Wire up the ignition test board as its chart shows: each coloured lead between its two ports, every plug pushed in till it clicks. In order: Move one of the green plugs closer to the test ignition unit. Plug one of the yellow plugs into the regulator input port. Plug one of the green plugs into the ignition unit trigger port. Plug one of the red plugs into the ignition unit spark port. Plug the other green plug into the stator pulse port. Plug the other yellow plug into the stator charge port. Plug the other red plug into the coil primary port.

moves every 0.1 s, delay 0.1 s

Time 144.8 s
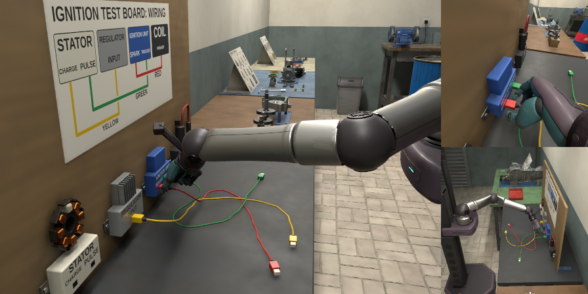C519 R465614495446583514523499597016t515525624i515569625m506544571r490540563l479539556e563556414

R506493501499499499500m500500502r500500502
R512487501499497497500
R522482505498492493500r500499501l500500502e504471492
R530480511498487488500
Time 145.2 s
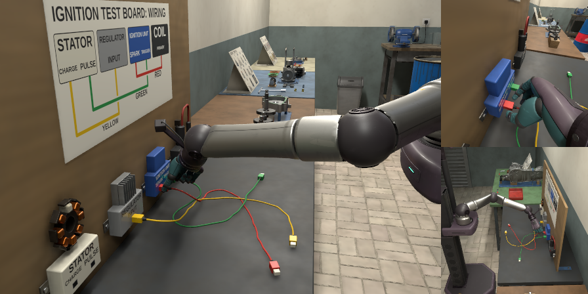C519 R467612495447584512521499598016t515525624i515569625m506543574r490541565l478539558e563554413

R538484520498481482500r500500501
R542489527499477478500
R543496532500475475500
R542500533502473474500
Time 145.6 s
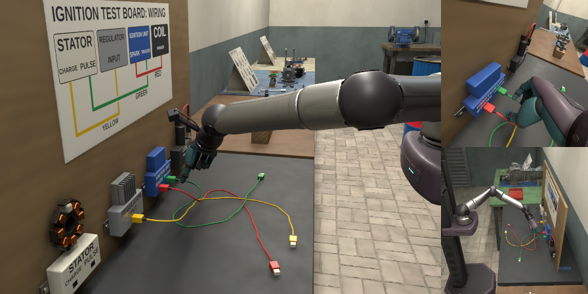C519 R481607502466594500497499600016t515525624i515569625m506543574r490540566l478539560e563533416

R541503534504472473500
R540504534506471473500
R540505534508471473500
R540506534510472474500
